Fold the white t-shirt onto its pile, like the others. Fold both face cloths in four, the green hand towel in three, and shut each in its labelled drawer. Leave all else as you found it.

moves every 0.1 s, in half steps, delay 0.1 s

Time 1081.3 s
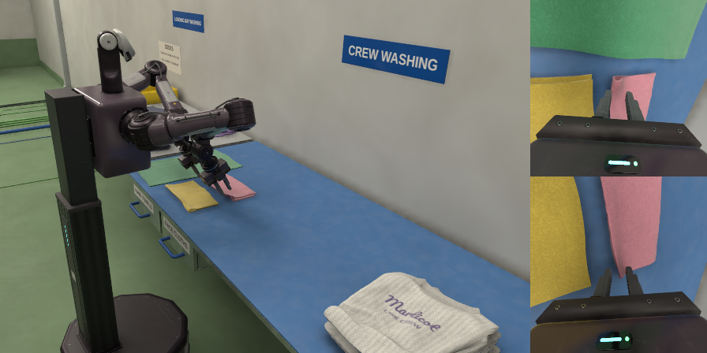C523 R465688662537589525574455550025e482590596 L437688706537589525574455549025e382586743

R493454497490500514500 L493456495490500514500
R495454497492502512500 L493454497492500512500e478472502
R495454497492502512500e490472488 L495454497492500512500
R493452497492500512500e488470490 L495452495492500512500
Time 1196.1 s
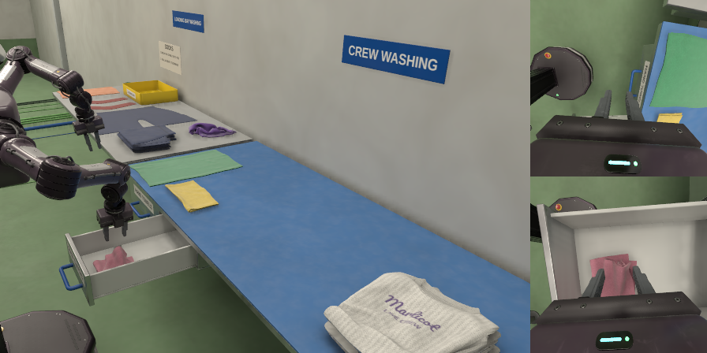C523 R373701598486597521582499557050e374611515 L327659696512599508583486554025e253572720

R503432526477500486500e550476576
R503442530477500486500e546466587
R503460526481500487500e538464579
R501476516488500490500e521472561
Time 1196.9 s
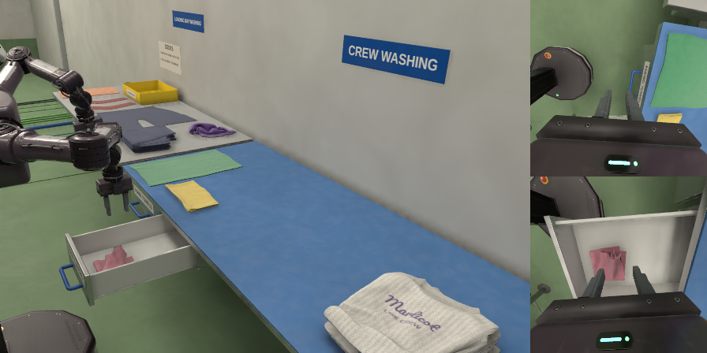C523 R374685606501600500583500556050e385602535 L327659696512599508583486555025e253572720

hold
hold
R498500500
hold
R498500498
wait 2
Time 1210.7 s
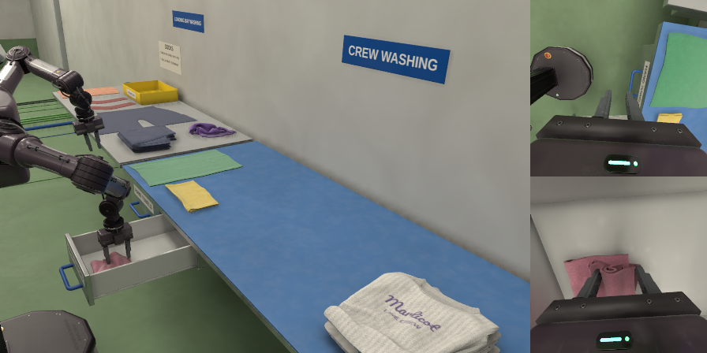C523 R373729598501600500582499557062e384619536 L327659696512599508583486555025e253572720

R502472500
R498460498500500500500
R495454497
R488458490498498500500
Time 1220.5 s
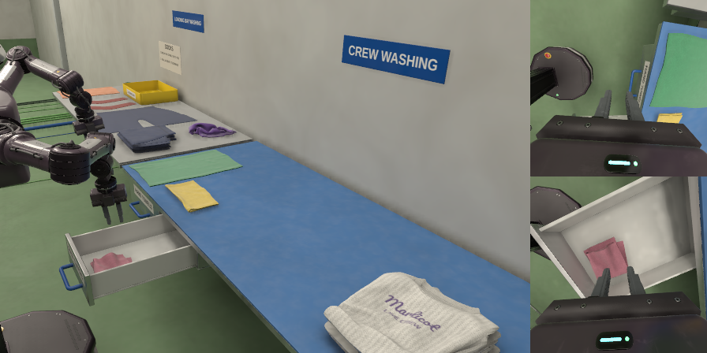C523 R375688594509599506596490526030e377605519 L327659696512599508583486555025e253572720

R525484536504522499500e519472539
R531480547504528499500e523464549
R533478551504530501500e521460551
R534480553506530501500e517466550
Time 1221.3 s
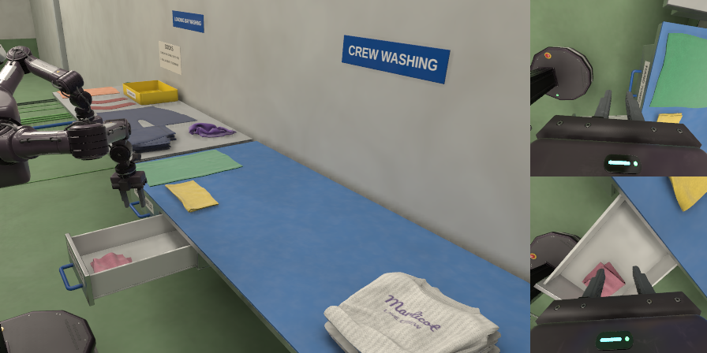C523 R389682614511599508598490485050e385594538 L327659696512599508583486554025e253572720

R534490557506530501500e510488555
R535492559506530501500e506476558
R535492563506530499500e505482562
R534494565506530499500e505496560
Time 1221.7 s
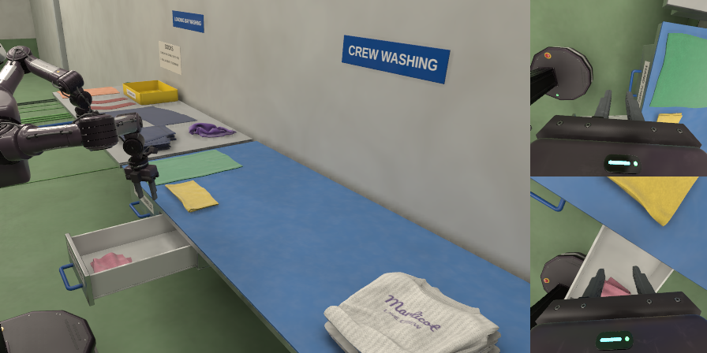C523 R398680627513599509592492462050e387591550 L327659696512599508583486554025e253572720

R532496567508530501500e503506562
R536494567508530501500e499506565
R536496567506528499500e496506570
R536496567506528499500e494512570
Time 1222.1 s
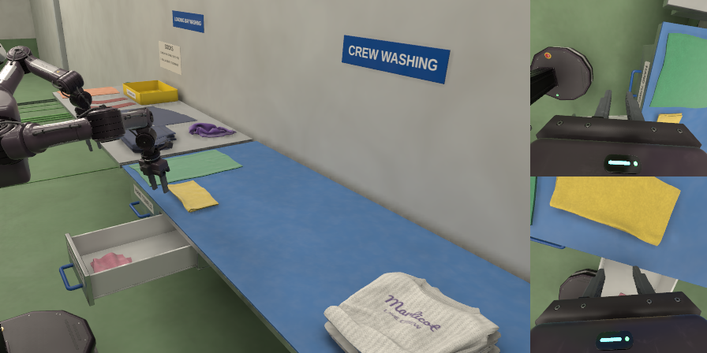C523 R407679644515598511579495439050e388591568 L327659696512599508583486555025e253572720

R540496566508530501500e490512571
R542498564508530501500
R545502561506526501500
R547508557504522501500
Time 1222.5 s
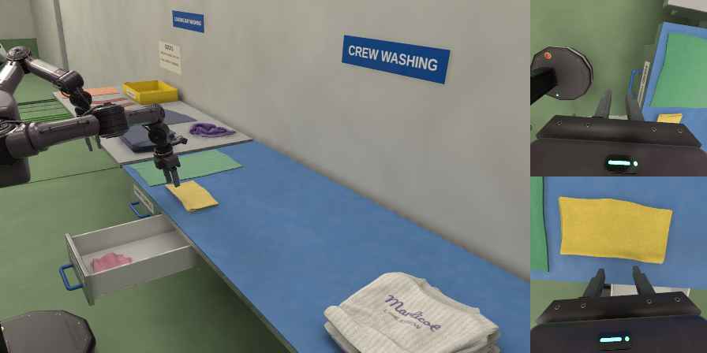C523 R417679660517598512563499422050e385594584 L327659696512599508583486555025e253572720

R538510544504516499500
R527508528502510500500
R514502510502504500500
R502498500
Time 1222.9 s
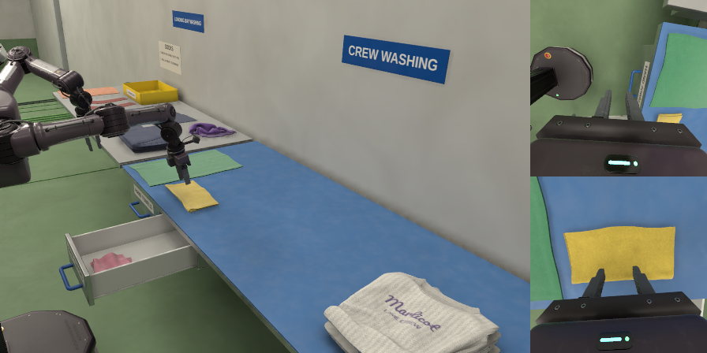C523 R424681668517598511554500416050e381598594 L327659696512599508583486555025e253572720

hold
hold
hold
hold
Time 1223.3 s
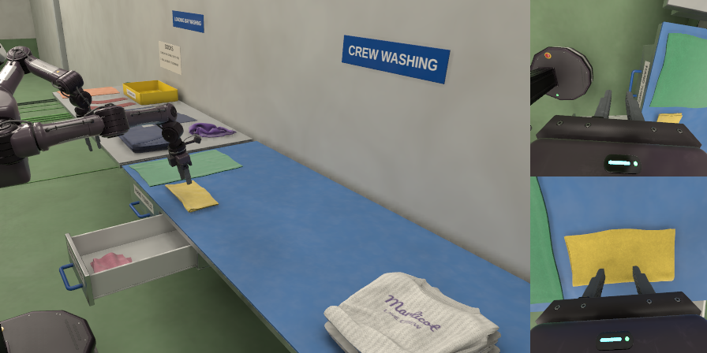C523 R425681668517598512554501416050e381598594 L327659696512599508583486555025e253572720

R499500496
hold
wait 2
R502510498
R508520501
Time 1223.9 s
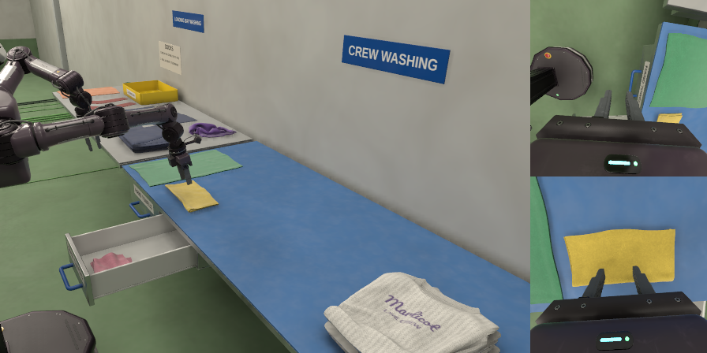C523 R425681668517598512554501416050e381598594 L327659696512599508583486555025e253572720

R511530502
R513538504
R511542502
R506542501
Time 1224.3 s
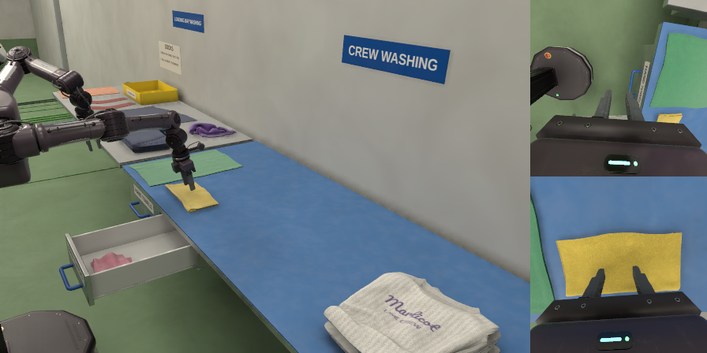C523 R428690670517598512554501416050e379604599 L327659696512599508583486555025e253572720

R504534497
R499522496
hold
R498500498
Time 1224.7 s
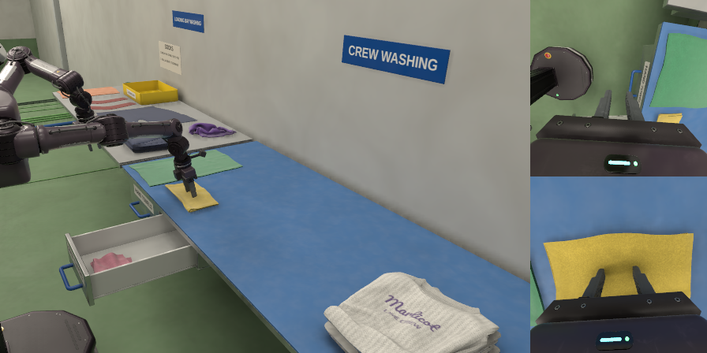C523 R429696670517598512554501416050e378608601 L327659696512599508583486555025e253572720

hold
hold
hold
R497502496
R497506496
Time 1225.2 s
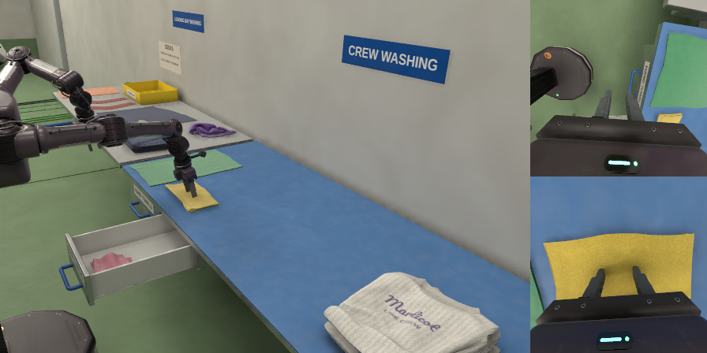C523 R429696670517598512554501416050e378608601 L327659696512599508583486555025e253572720

R499506496
R499506496
R497508496498500500500
hold
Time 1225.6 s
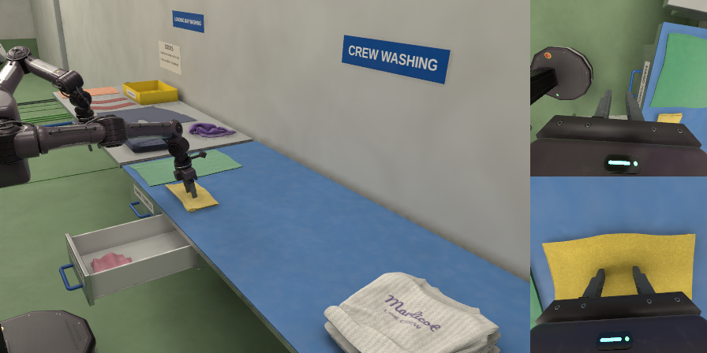C523 R429697670517598512554501416050e377609602 L326659696512599508583486555025e253572720

hold
hold
hold
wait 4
R497504496502500500490
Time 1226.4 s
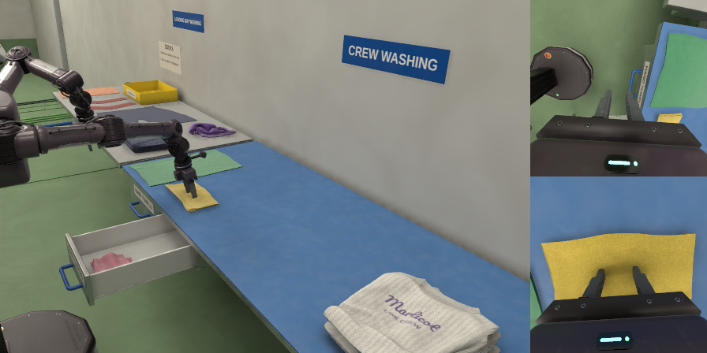C523 R429697670517598511554500416050e376609603 L326659696512599508583486555025e253572720

R497504496502500500490
R499506496500498500490
hold
R497506494500500500490
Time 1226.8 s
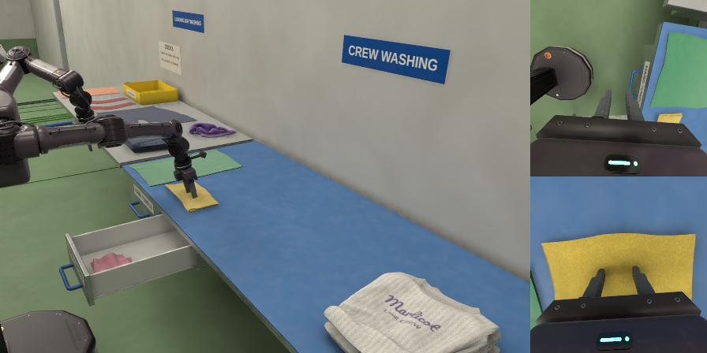C523 R430697670517598512555500416043e377609603 L326659696512599508583486554025e253572720

R497506494500500500490
R497506494500500502490
R497508494500500502490
R497508496500500500490
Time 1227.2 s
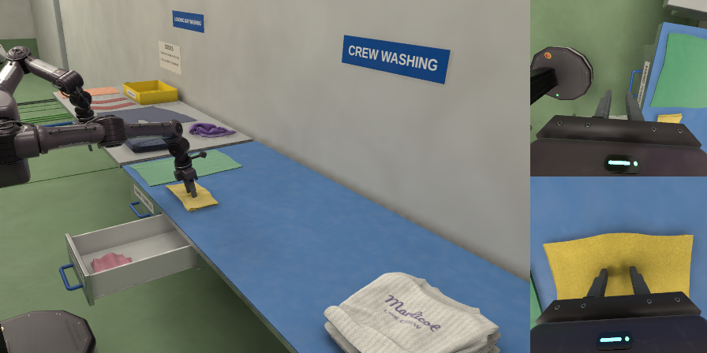C523 R430697670517598512555501416035e376609603 L326659696512599508583486555025e253572720

R495506497500500500490
R495508495500500500490
R497508494500500500490
R497508494500500500490
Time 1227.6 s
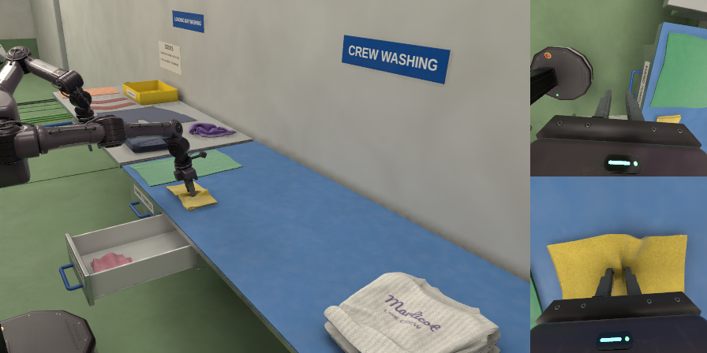C523 R430697671517598512554500416019e377609603 L326659696512599508583486555025e253572720

R497508494500500500491
R497506494500500500493
R497506494500500502494
R499508492498500502495
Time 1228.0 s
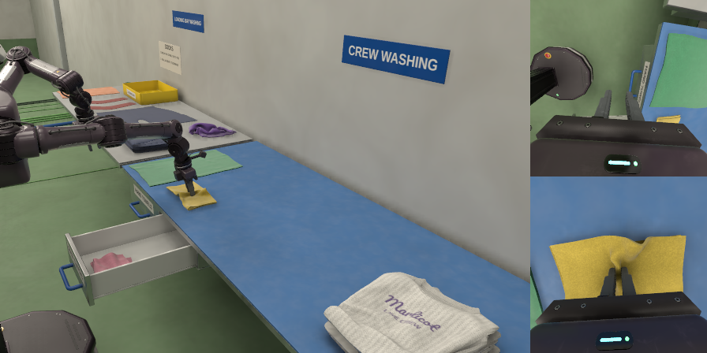C523 R429697671518598512555501416010e377609603 L326659696512599508583486555025e253572720

R499508492498500500495
R499506492500500500495
R499508492500500500500
hold
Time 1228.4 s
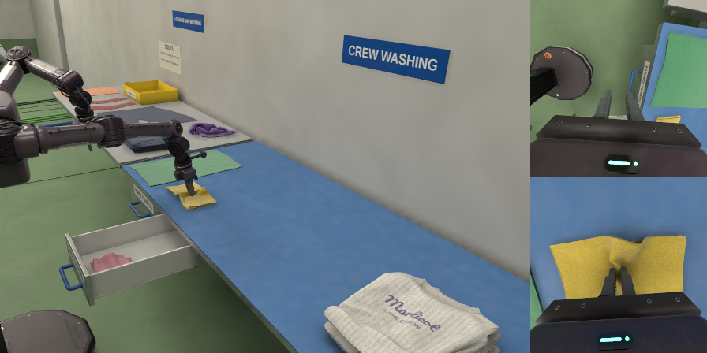C523 R430697671517598512555501416009e376610603 L326659696512599508583486555025e253572720

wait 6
R499506492
hold
hold
R499492492
R499474492
R497454492
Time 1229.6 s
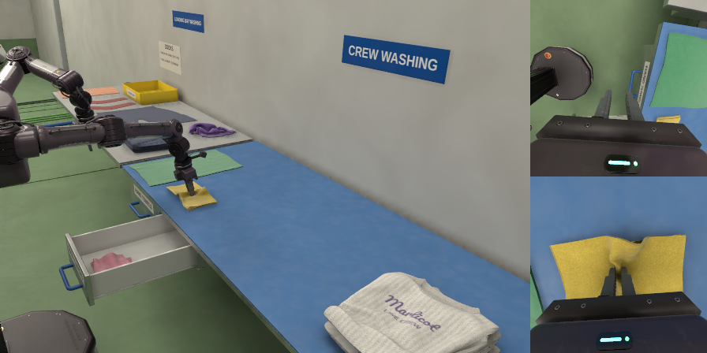C523 R430695671517598512555500416009e377608602 L327659696512599508583486555025e253572720

R495440493
R493434493
R491434494
R490434492
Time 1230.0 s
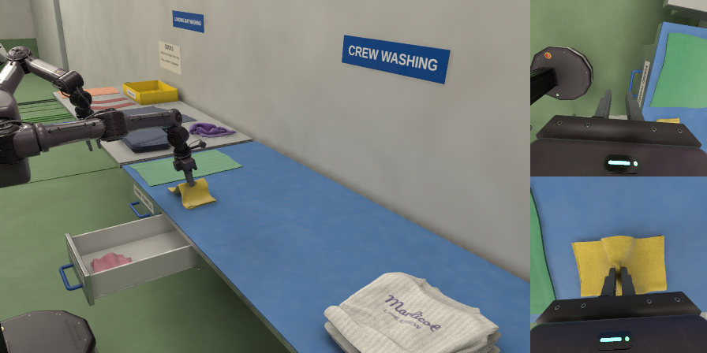C523 R429682670517598512555500416009e379600599 L326659696512599508583486554025e253572720

R488432492
R482434491e497456492
R476440490e498454486
R469458487e501466482
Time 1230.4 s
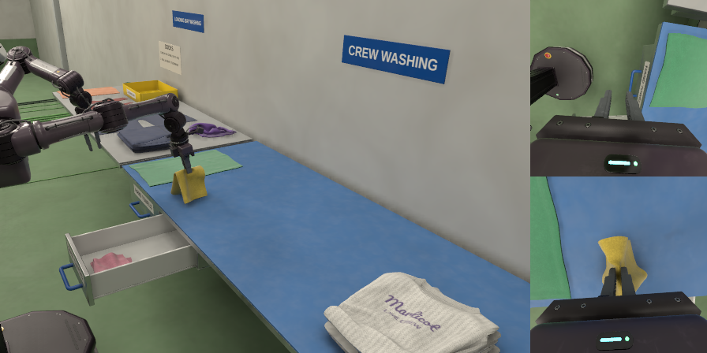C523 R427670669517598512555501416009e379593596 L327659696512599508583486555025e253572720

R461476485502500502500e507474472
R450486480e510476464
R441490476502498502500e511480459
R434492473503498504500
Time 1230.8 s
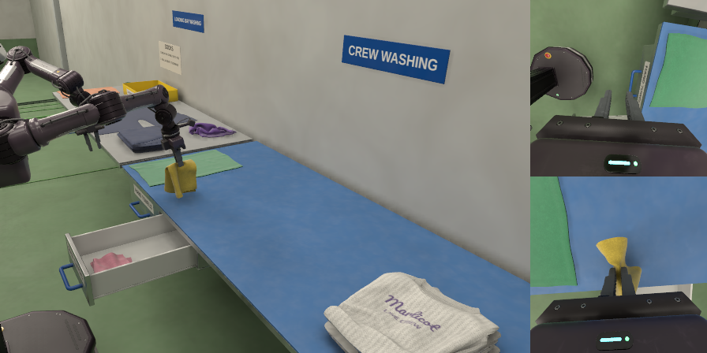C523 R418663667517598513554501416009e381585588 L327659696512599508583486555025e253572720

R432494473503498504500
R437498475503498504500e508494466
R439500476505500503500e505488469
R441502476505500503500e503488471
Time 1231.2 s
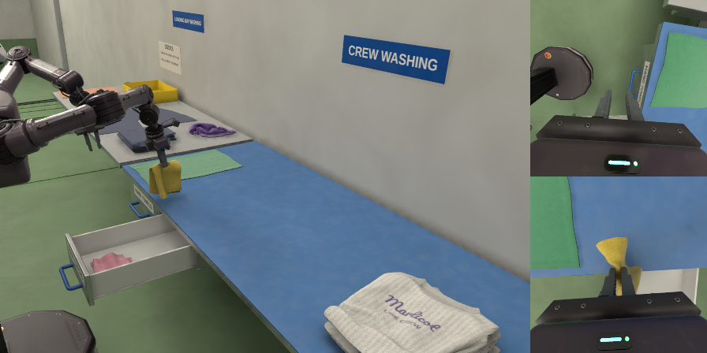C523 R404662661515598515556504417009e383583578 L327659696512599508583486555025e253572720

R443504476505498503500e505498473
R454504480503498504500e505504481
R469504485503500504500
R484502493
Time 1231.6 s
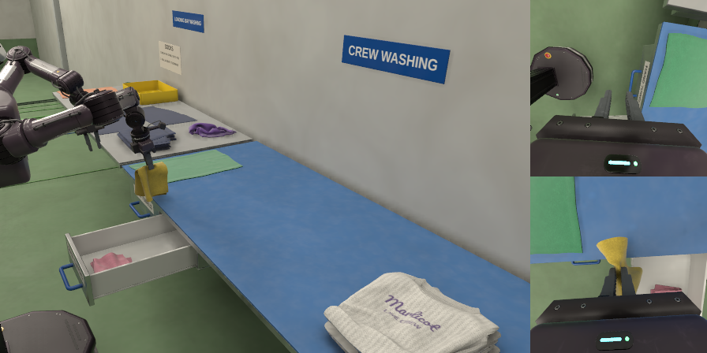C523 R392663657513597518556508417009e384581572 L326659696512599508583486555025e253572720

hold
hold
hold
hold
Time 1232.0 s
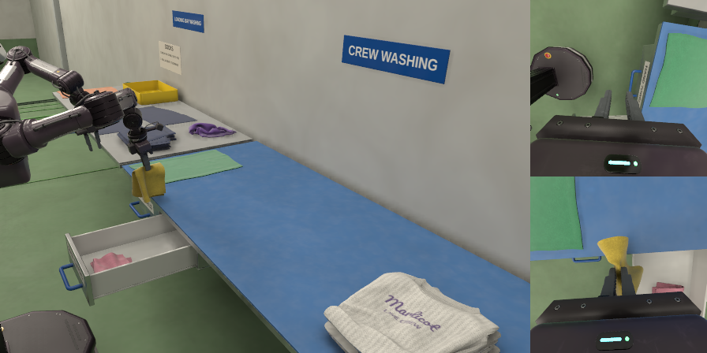C523 R390663656512597519555509417009e385582570 L327659696512599508583486555025e253572720

hold
hold
hold
hold
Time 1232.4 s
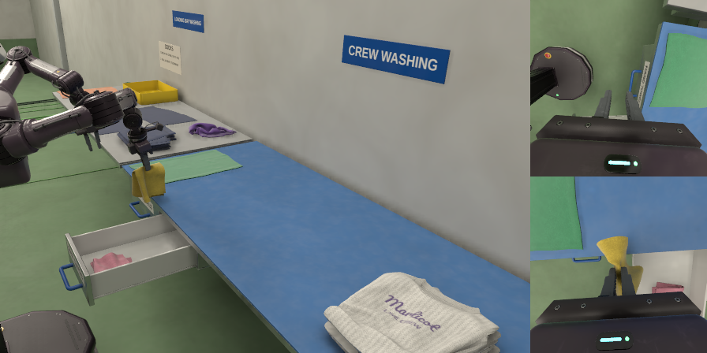C523 R390663656512597519556509417009e385582570 L327659696512599508583486554025e253572720

hold
hold
hold
hold
